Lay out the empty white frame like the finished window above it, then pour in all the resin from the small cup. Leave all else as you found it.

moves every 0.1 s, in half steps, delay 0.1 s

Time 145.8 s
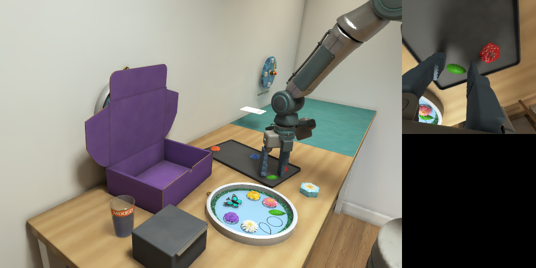C521 R572613454505600500599495510047e605477403

R484496498
R486496496
R490498497
R494498497
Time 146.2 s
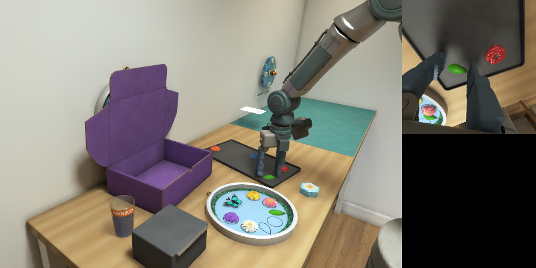C521 R569613454505600500599495510047e604477403

hold
hold
hold
R504500499
R506502499
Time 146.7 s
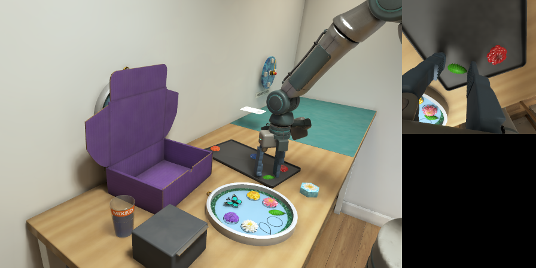C521 R568613454505600500599495510047e603478403

R506502499
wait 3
R500498498
R500496498
R496496497
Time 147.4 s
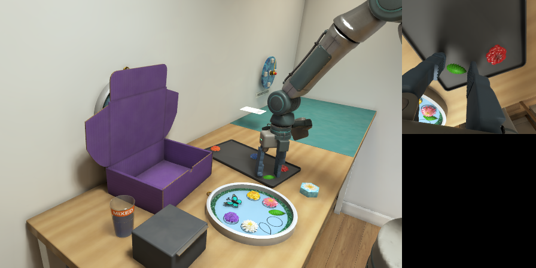C521 R569613454505600500599495510047e603478403

R494498497500502500494
R494504497
R498508498
hold
